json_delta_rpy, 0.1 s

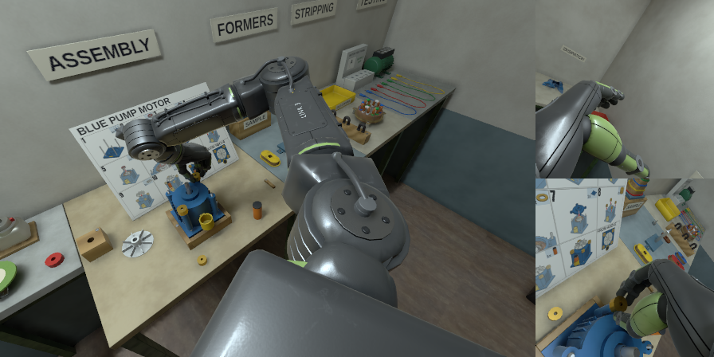R 441 -414 962, 0 0 -100, -4 -100 0, 15, tips 13 32 124, 22 64 125, 5 59 124, -10 43 56, -22 42 51. L 432 336 1411, 95 -26 -16, -30 -91 -29, 96, tips 15 12 123, 21 -106 124, 4 -106 125, -13 -107 122, -28 -104 102. Base. Head -65 45. Camera 55 -73 1428, 30 -64 -71, -91 -43 0

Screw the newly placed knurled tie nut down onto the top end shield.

{"right": {"position": {"x": 0.1, "y": -0.8, "z": -0.4}, "rotation": {"roll": -0.1, "pitch": 0.0, "yaw": 8.8}, "grip": 0.19, "thumb": {"thumb_x": -0.1, "thumb_y": -3.5, "thumb_z": 0.2}, "index": {"index_x": 0.1, "index_y": 3.1, "index_z": 0.2}, "middle": {"middle_x": 0.0, "middle_y": 2.7, "middle_z": 0.2}}, "left": {"position": {"x": 0.5, "y": -0.1, "z": -0.1}}}
